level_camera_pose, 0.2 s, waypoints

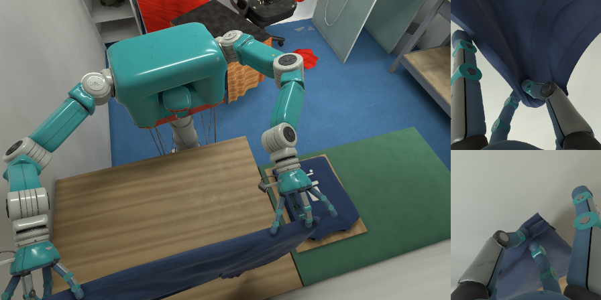R -382 619 -15, 26 32 -91, -11 95 30, 0, tips 0 -4 123, 75 0 122, 0 8 123, -75 0 122. L 195 620 160, 26 32 -91, -8 95 31, 0, tips 0 2 122, 83 0 119, 0 -12 123, -75 0 122. Base. Camera 1132, 0 86 50, 100 0 0
R405655246526532409489595530000t500500500i500500500m500500500r500500500 L549655290526532409492595531000t500500500i500500500m500500500r500500500 B500500500

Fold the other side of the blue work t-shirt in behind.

R402662254527531409489595529000t500531471m500458456 L546662298527530409492595529000t500471473i502500498m500542458
